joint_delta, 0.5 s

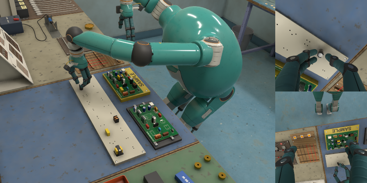R joints 145 64 -70 119 125 -98 1, 362 -86 207, 0 0 -100, 0 100 0, 126, tips 0 -75 146, 12 74 147, -12 74 147. L joints 129 36 -86 60 -77 91 -2, 617 35 47, -2 3 -100, 59 -81 -4, 21, tips 0 20 146, 12 -18 147, -12 -18 146. Torso joints 328. Base. Camera 802 1104 834, -32 -72 -61, -93 37 5

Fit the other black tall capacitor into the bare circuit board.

R500500500500500500500500 L498501500501500498499499t500500500i500500500m500500500 B500500500
